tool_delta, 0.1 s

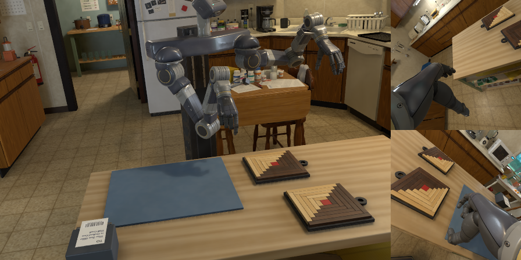R 109 558 1324, 4 100 1, 11 0 -99, 39, tips 15 9 115, 15 84 116, 7 43 74, -10 40 66, -21 39 59. L 567 412 1611, 0 100 0, -42 0 91, 96, tips 15 12 123, 21 -106 124, 4 -106 125, -13 -107 122, -28 -104 102. Base. Camera 696, -3 38 92, 100 8 0

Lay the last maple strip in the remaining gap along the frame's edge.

done
